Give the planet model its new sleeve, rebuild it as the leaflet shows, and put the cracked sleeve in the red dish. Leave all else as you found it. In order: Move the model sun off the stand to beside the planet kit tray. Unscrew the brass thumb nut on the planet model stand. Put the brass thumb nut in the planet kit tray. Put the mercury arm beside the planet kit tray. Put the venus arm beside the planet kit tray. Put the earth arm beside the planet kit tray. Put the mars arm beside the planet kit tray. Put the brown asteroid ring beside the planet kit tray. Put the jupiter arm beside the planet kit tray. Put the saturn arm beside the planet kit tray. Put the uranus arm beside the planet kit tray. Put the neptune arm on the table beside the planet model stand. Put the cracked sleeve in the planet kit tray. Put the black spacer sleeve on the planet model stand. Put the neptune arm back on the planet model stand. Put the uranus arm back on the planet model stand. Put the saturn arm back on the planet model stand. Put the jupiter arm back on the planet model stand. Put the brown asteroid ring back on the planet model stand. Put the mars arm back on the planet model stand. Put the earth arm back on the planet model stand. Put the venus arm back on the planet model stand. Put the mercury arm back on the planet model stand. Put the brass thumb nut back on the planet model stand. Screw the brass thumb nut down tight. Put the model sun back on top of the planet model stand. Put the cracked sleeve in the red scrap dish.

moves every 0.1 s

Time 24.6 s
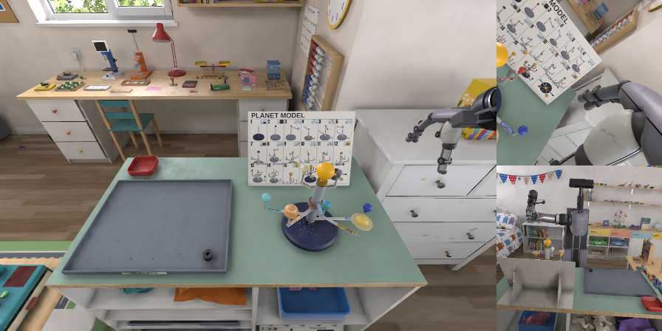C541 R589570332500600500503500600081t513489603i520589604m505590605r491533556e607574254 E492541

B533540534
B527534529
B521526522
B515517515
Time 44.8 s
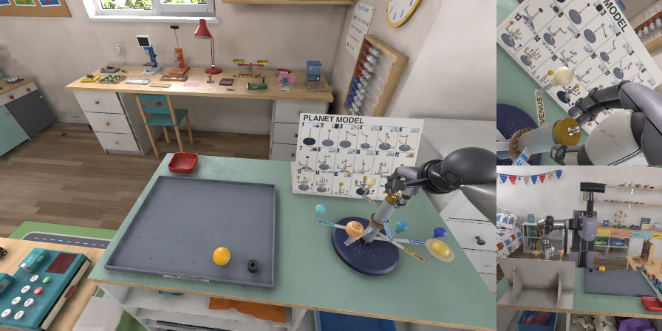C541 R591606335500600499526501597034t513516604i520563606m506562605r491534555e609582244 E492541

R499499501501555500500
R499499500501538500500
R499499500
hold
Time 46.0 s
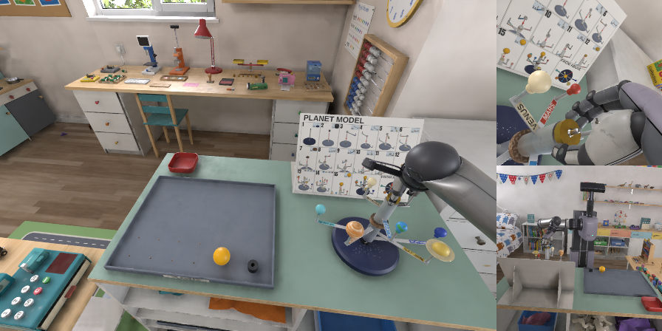C541 R591606335500600500567500574025t513518605i520555606m506556605r491534555e608580251 E492541

R499500499500475500500t501509499i499496499m500498499
R499500499500455500500t501517496i499493497m500495497r500500498
R499499499500441500500t501519495i499491497m500492497
R500499499500436500500t501519494i499490496m500491496
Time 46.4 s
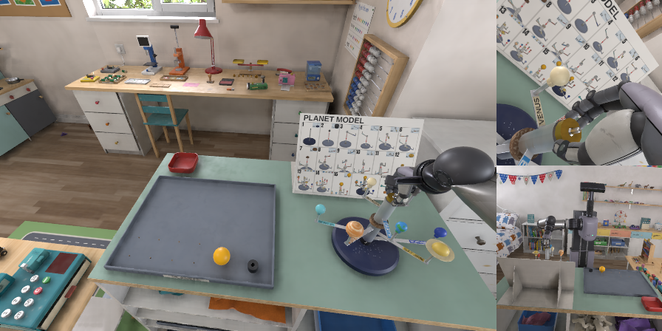C541 R591606335500600499519501598021t514522604i520555605m505556605r491534553e609582245 E492541

R500499500501434500500r500500498
R500498500501434501500t500517495i498489497r500500498
R500498500501434501500m499492497r500500498
R500498500501434501500
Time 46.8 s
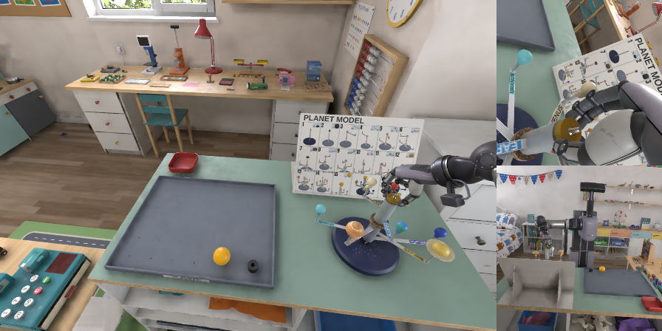C541 R591606335501600499442501581021t514522604i520556605m505556604r491534551e609582245 E492541

R499498500501434501500t499517495r500500498
R499498501501438501500e488487546
R499498501501456501500
Rm501492497r500501498
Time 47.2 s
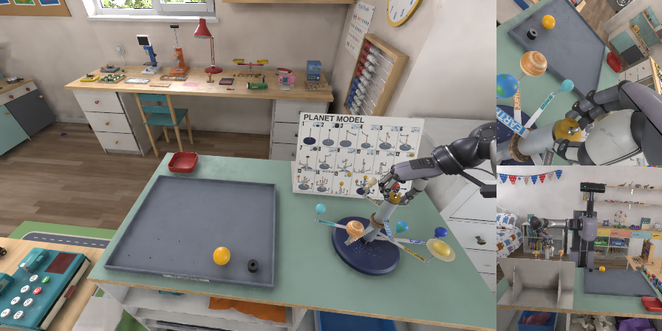C541 R591606335500600500404500528021t514522604i520556606m504555604r491534549e606577259 E492541

R499498500500493500500
hold
Rt498517494r500501499
Rt498513496i499492497m500494498
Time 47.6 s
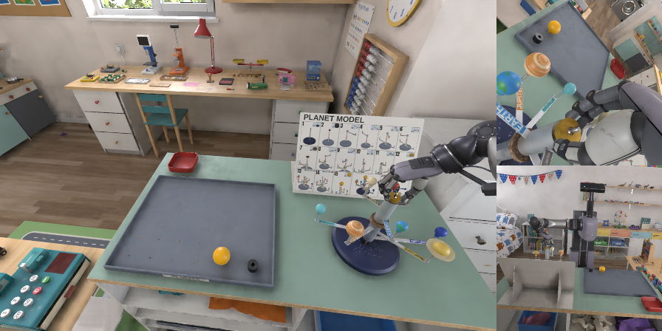C541 R591606335500600500403500525021t514522604i520556606m505556605r491535548e605577260 E492541

R499499500500501500500t499504499i500497499m500498499
R499499500500506500500t500499500i500501500m500501500r500499501
R500499500500525499500t500498500i500502500m500502500
R500499500500546499500t500497500i499504500m500503500
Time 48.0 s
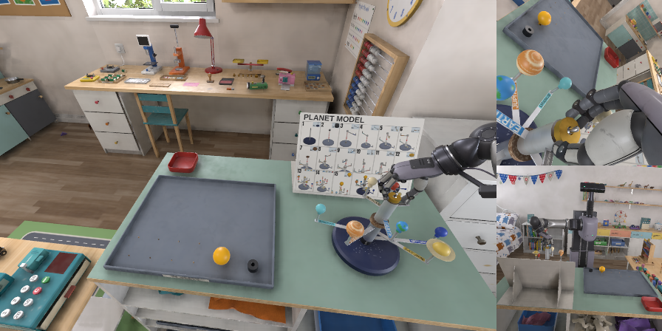C541 R591606335501600500409501542026t514519604i521558606m506558605r491534548e606577258 E492541

R500499499500560500500t500496500i499504500m500504500
R499499499501565500500i499505500m500504500r500500503
R498499499501566501500t499498500i500503500r500499505
R497498500501566501500
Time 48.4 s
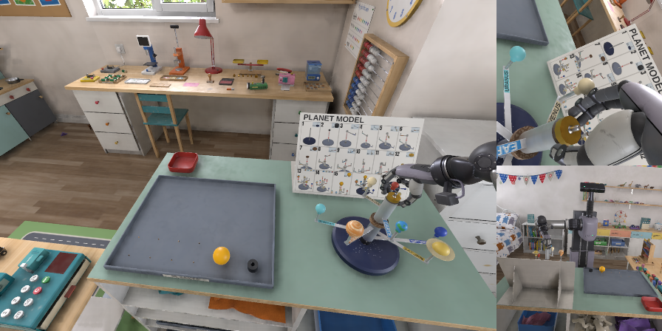C541 R591606335501600499467501594033t514516604i520563606m506562605r491534552e609582245 E492541

R498498500501567501500r500500504
R499499501501567500500
R499499501501567500500r500500502
R499499501501563499500
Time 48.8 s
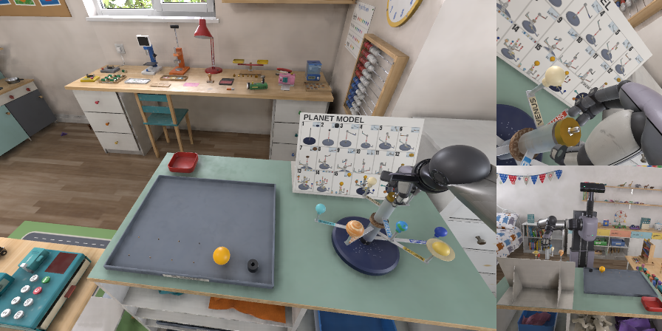C541 R591606335499600500547501588034t513516604i520563606m506562605r491534555e609582245 E492541

R499499501501545499500
hold
hold
hold
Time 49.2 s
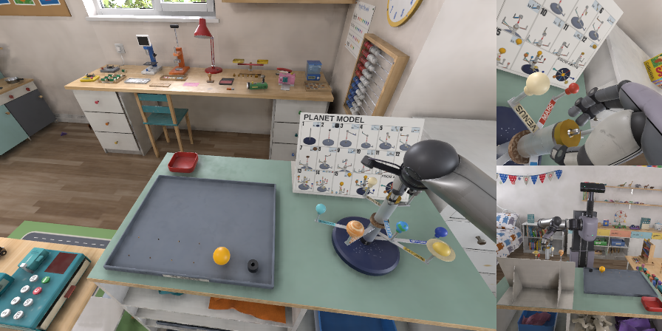C541 R591606335500600501570499571034t513516604i520563606m506562605r491533555e608579252 E492541

hold
hold
hold
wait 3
R498500499500499500500t500505500i500494500m500496500
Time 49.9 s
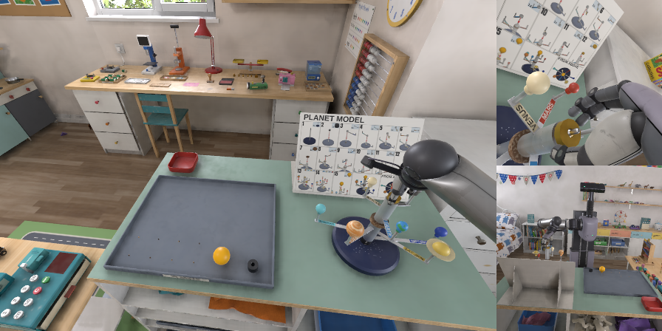C541 R591606335500600500570500571033t513516604i520563606m506562605r491533555e608579252 E492541

hold
R499500499500498500500i500494500m500496500
R499499500500497500500t500504500i500494500m500496500
R499499500500497500500t500499500i500494500m500496500
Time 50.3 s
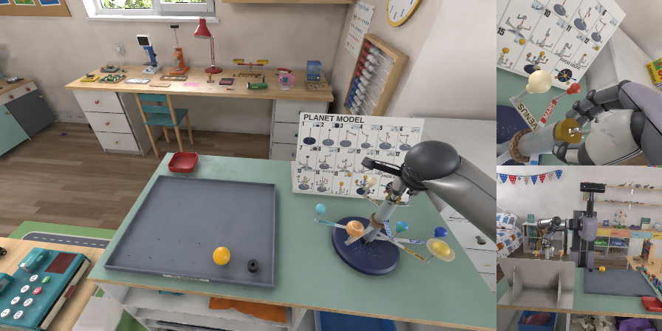C541 R591606335500600500568500573024t513520605i520556606m506558605r491533555e608579251 E492541

R499499500500494500500t500502500i499498500m500499500
R499500499500475500500t500510497i499495498m500497498r500501499
R499500499499454500500t501519495i498492497m499494497r500500497
R499499499500440500500t501520494i499491497m499492497
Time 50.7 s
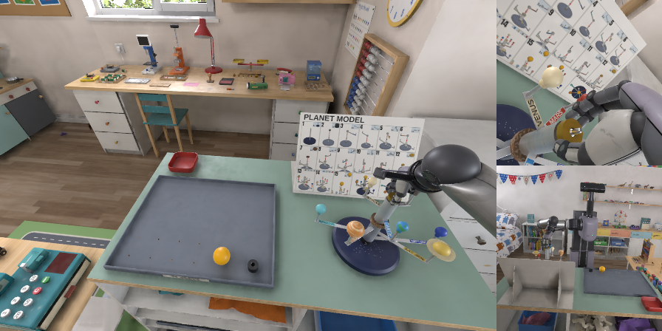C541 R590606335500600499538501593022t514522604i520555605m505557604r491534554e609581247 E492541

R500498499500435501500i499489497m499491497r500500498
R500499500501434501500m500491497r500500498
R500499500501434501500r500500498
R500498500501434500500r500500498
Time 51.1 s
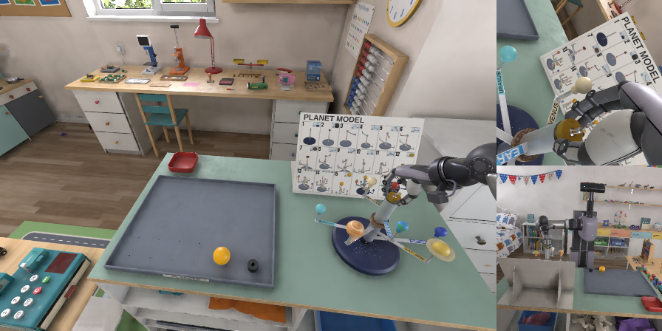C541 R590606335500600499459501591021t514522604i521555606m505557604r491534551e609583244 E492541

R500498500501433500500
R500499501501433501500t499518494r500501498
R499498501501437501500e487486546
R499498501501456501500
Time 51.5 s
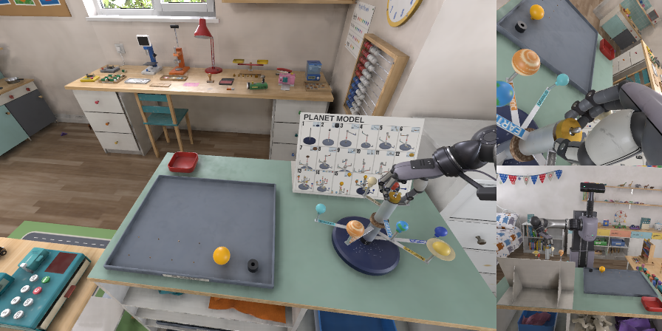C541 R591605335500600500406500535021t514522604i521555606m505557605r491535549e607577256 E492541

Rr500501498
R499498500500493500500
hold
hold
R499499501500501500500t499514496i498492497m500493498
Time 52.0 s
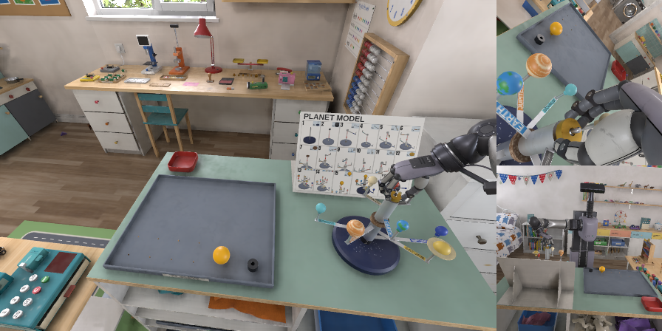C541 R591605335500600500403500524021t514522604i521555606m505557605r491535547e605576261 E492541

R499499501500506500500t500505499i499497499m500498499
R499499501500525499500t500499500i500501500m500501500
R499499501499546499500t500498500i500502500m500502500
R499499500500560500500t500497500i500503500m500504500e512512457
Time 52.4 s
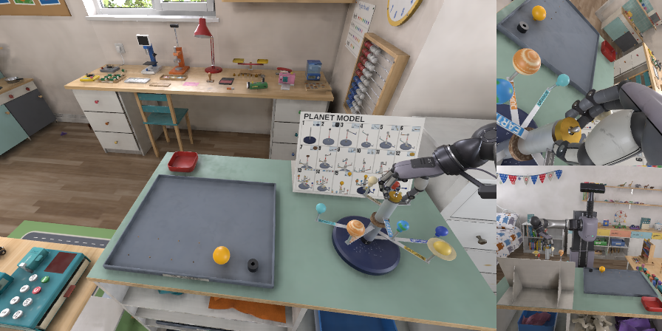C541 R591605335501600500412501548025t514520604i521557606m505558605r491535547e607578255 E492541

R498499499501565501500t500496500i500504500m500505500
R498498499501566500500t500496500i500506500m500503500r500499504
R498499499501567500500t499498500i499504500
R498499500501567500500r500499505
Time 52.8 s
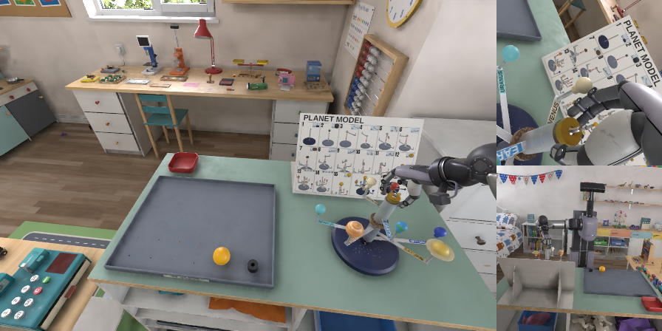C541 R591606335501600499475501597033t514516604i521563606m505562605r491535550e609583243 E492541

R499499501501567501500r500499505
R499498501501567500500
R499498501501563500500
R499498501501544499500r500500501
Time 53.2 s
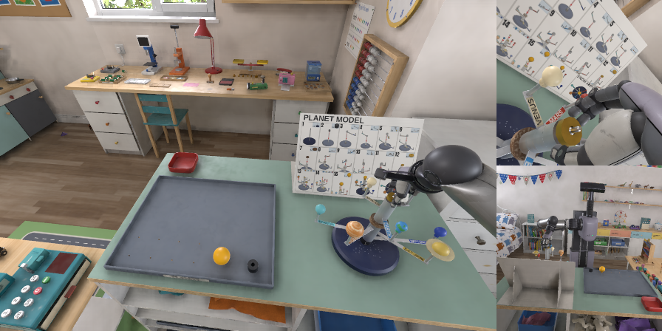C541 R590606335500600499554501584033t513516604i520563606m505562605r491534555e609581248 E492541

R500499501501523499500
hold
hold
hold
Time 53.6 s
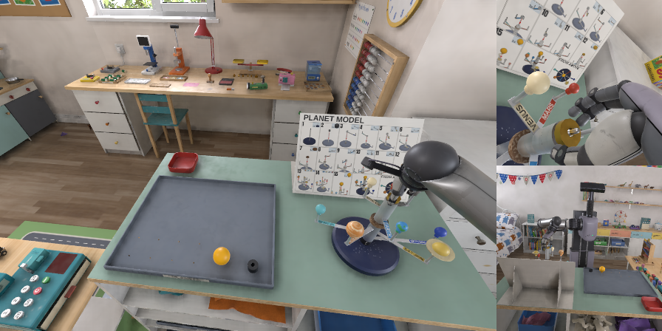C541 R591606335500600501569499572033t513516604i520563606m505562605r491534555e608579252 E492541

R498500499499499500500t500504500i500495499m500497500
R498500500499498500500t500505500i500494499m500496500
R499500500500497500500i500495500
R499499500500497500500t500504500i500496500m500496500
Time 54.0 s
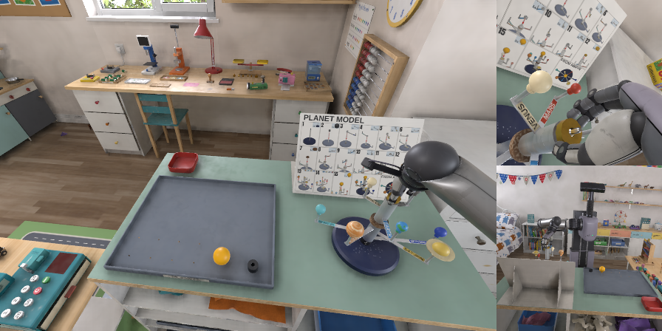C541 R591606335500600500568500574025t513520604i520558605m505558605r491534555e608579251 E492541

R499499499500497500500t500499500i500497500m500496500
R499499500500493500500i500495500m500501500
R499499500500475500500t500506498i499497499m500498499
R499499499500455500500t501515496i499495498m500495498r500500498
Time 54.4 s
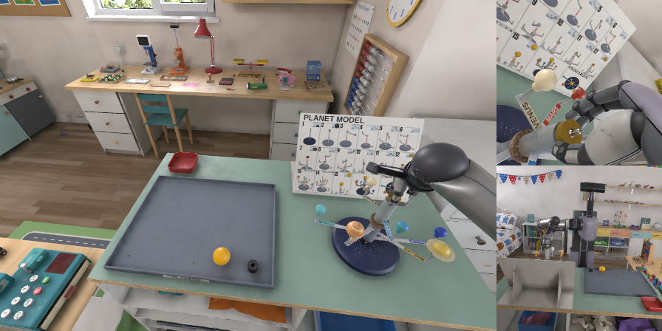C541 R590606335500600499553501585024t514520604i520556605m505558605r491534555e609580249 E492541

R499499498500441501500t501522494i499492497m500491497
R500499499500436501500t500519495r500500497
R501499500501434501500
R500499500501434500500m499491497r500500498
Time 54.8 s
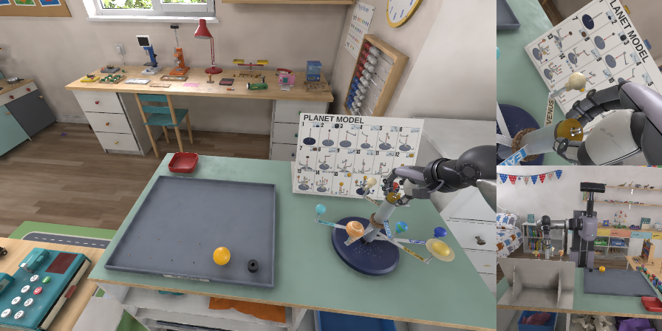C541 R590606335500600498477502597021t515523604i520556605m505557605r491534552e610583243 E492541

R500499501501434500500r500500498
R500499501501434501500r500500498
R500498502501434501500
R500498502501438501500t498517495r500501498
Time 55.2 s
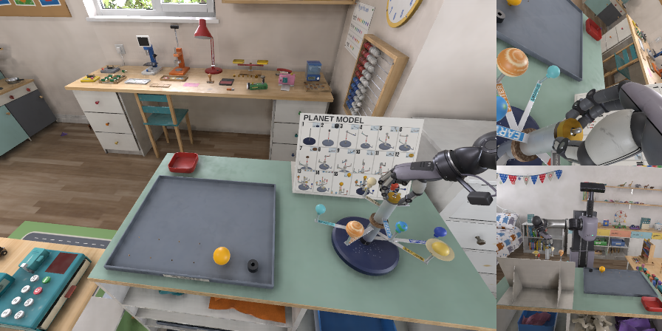C541 R591606335501600499414501550021t515523604i520555605m504557605r491534550e608579252 E492541

R499498502501457501500
R498499502500478501500
R498499501500493500500t497517494r500501498
hold
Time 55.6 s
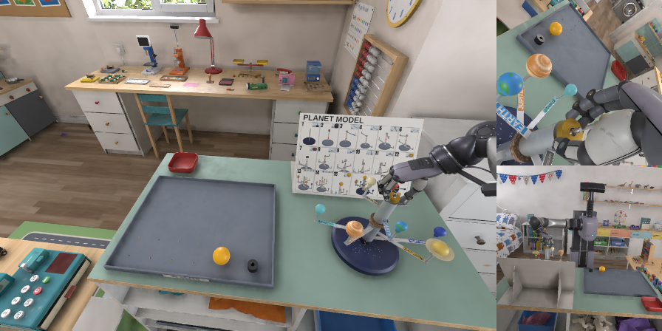C541 R590606335500600500403500524021t515523604i520555605m504557605r491535548e605576261 E492541

hold
R498499502500501500500t497513497i499494499m501494498
R498499502500505500500t499504499i500498499m500498499
R499499502500525500500t500499500i500501500m500501500r500500501
R499499501500546499500t500499500i500502500m499502500
